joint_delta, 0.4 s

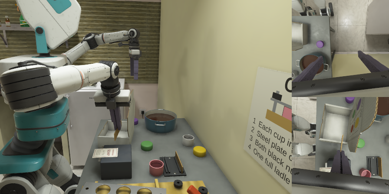R joints 124 68 -113 131 -74 70 -13, 363 -195 961, 13 28 -95, 96 -28 5, 2. L joints 128 40 -115 76 -63 98 -148, 512 282 1084, 0 0 -100, 0 100 0, 128. Torso joints 317. Base. Camera 305 -942 1306, 22 93 -28, 97 -22 2

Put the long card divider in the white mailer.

R495466510534488479567498 B500500500
